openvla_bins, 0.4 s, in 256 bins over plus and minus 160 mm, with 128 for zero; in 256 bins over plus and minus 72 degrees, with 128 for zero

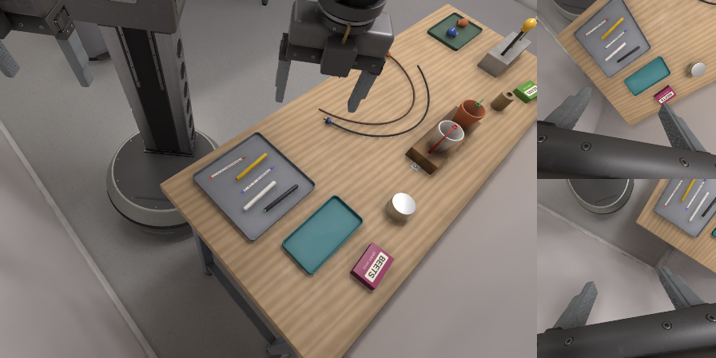R -288 -141 403, -10 50 86, 99 12 5, 86. L 69 -116 441, -10 49 87, 99 13 5, 94. Camera 700, 11 -50 -86

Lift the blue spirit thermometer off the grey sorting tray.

141 113 137 117 158 153 41 93 108 176 132 155 165 92
